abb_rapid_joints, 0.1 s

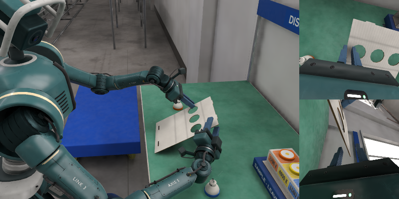R joints 34 21 -30 69 -38 36 135, 641 -92 135, 60 77 22, -51 16 85, 40. L joints 49 24 -45 91 -151 67 26, 641 108 113, 71 -23 -66, -31 -95 -1, 14. Torso joints 407. Base. Camera 207 -822 704, 22 84 -49, 96 -27 -2
T_ROB_R: MoveAbsJ [33.7,21.5,-30.0,69.0,-38.1,35.8,135.2], vmax, fine, tool0;
T_ROB_R: g_MoveTo 40.1;
T_ROB_L: MoveAbsJ [49.1,24.1,-44.7,91.1,-150.7,67.3,26.5], vmax, fine, tool0;
T_ROB_L: g_MoveTo 13.8;
Set_torso [407.2];
Set_base [0.0,0.0,0.0];

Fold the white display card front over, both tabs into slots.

T_ROB_R: MoveAbsJ [33.7,21.6,-30.1,69.2,-38.1,35.7,135.4], vmax, fine, tool0;
T_ROB_R: g_MoveTo 0.1;
T_ROB_L: MoveAbsJ [49.1,24.1,-44.7,91.1,-150.6,67.3,26.5], vmax, fine, tool0;
T_ROB_L: g_MoveTo 1.4;
Set_base [0.0,0.2,0.0];
